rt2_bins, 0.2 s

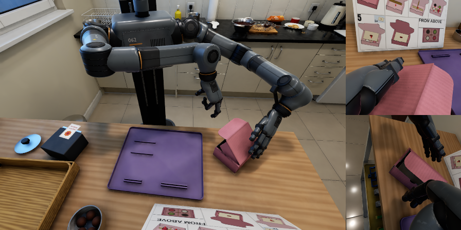R 429 189 1012, -33 -16 -93, 85 38 -37, 96, tips 18 -12 122, 29 106 123, 6 107 124, -13 40 67. L 583 304 965, -46 -54 -71, -88 39 27, 28, tips 58 -103 74, 33 -143 96, 6 -153 101, -22 -144 97. Camera 884 -88 1481, -66 18 -73, 27 96 -1

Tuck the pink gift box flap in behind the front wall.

0 129 128 128 128 128 128 0 128 128 128 128 128 128 128 128 128 128 128 128 128 128 128 128 128 128 181 128 128 128 128 128 128 128 128 128 128 128 128
